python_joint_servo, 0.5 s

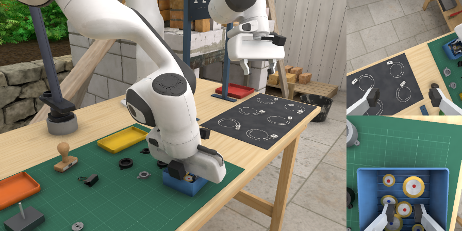R joints 69 48 -27 103 64 38 77, 518 103 17, -6 30 -95, 98 19 -1, 30. L joints -47 -16 35 155 60 31 101, 488 449 222, 39 -22 -89, -32 -94 10, 80. Camera 933 -353 453, -66 63 -40, 69 72 0
right.servo_j([1.203, 0.842, -0.466, 1.799, 1.117, 0.655, 1.344])
right.gripper.move(0.030)
left.servo_j([-0.821, -0.287, 0.613, 2.704, 1.047, 0.543, 1.757])
left.gripper.move(0.080)

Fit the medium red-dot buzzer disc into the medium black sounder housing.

right.servo_j([1.206, 0.829, -0.470, 1.807, 1.109, 0.658, 1.350])
right.gripper.move(0.022)
